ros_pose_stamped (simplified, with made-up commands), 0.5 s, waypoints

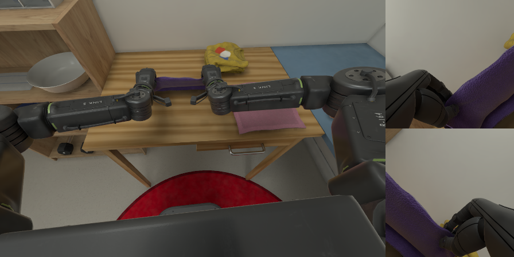R 605 -102 870, 65 2 -76, 76 2 65, 0, tips 12 30 105, 18 43 106, 1 42 106, -11 38 103, -24 40 92. L 607 96 870, 64 -3 -76, -76 3 -65, 1, tips 15 -37 102, 16 -51 106, 4 -50 106, -10 -43 102, -23 -44 92. Base. Head -6 57. Camera 123 -7 1264, 54 -5 -84, -10 -100 0
right_pose: {position: {x: 0.6054, y: -0.1015, z: 0.8700}, orientation: {x: 0.656, y: 0.672, z: 0.248, w: 0.238}}
right_gripper: {position: 0.0000}
right_thumb: {thumb_x: 0.0124, thumb_y: 0.0299, thumb_z: 0.1046}
right_index: {index_x: 0.0185, index_y: 0.0425, index_z: 0.1056}
right_middle: {middle_x: 0.0014, middle_y: 0.0418, middle_z: 0.1062}
right_ring: {ring_x: -0.0107, ring_y: 0.0379, ring_z: 0.1025}
right_little: {little_x: -0.0235, little_y: 0.0397, little_z: 0.0918}
left_pose: {position: {x: 0.6074, y: 0.0962, z: 0.8697}, orientation: {x: -0.652, y: 0.676, z: -0.249, w: 0.237}}
left_gripper: {position: 0.0012}
left_thumb: {thumb_x: 0.0146, thumb_y: -0.0366, thumb_z: 0.1018}
left_index: {index_x: 0.0160, index_y: -0.0510, index_z: 0.1057}
left_middle: {middle_x: 0.0037, middle_y: -0.0498, middle_z: 0.1059}
left_ring: {ring_x: -0.0103, ring_y: -0.0430, ring_z: 0.1020}
left_little: {little_x: -0.0228, little_y: -0.0444, little_z: 0.0918}
base: {forward: 0.0000, left: 0.0000, turn_left: 0.000}
head: {pan: -0.100, tilt: 1.000}

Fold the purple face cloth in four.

right_pose: {position: {x: 0.5844, y: -0.1018, z: 0.8514}, orientation: {x: 0.646, y: 0.678, z: 0.254, w: 0.240}}
right_thumb: {thumb_x: 0.0159, thumb_y: 0.0553, thumb_z: 0.0936}
right_index: {index_x: 0.0158, index_y: 0.0270, index_z: 0.0981}
right_middle: {middle_x: 0.0036, middle_y: 0.0340, middle_z: 0.1020}
right_ring: {ring_x: -0.0107, ring_y: 0.0387, ring_z: 0.1025}
right_little: {little_x: -0.0234, little_y: 0.0397, little_z: 0.0918}
left_pose: {position: {x: 0.5863, y: 0.0960, z: 0.8513}, orientation: {x: -0.645, y: 0.681, z: -0.255, w: 0.237}}
left_gripper: {position: 0.0000}
left_thumb: {thumb_x: 0.0157, thumb_y: -0.0508, thumb_z: 0.0947}
left_index: {index_x: 0.0171, index_y: -0.0366, index_z: 0.1003}
left_middle: {middle_x: 0.0040, middle_y: -0.0417, middle_z: 0.1022}
left_ring: {ring_x: -0.0104, ring_y: -0.0429, ring_z: 0.1019}
base: {forward: -0.0002, left: 0.0000, turn_left: 0.000}
head: {pan: -0.100, tilt: 0.998}
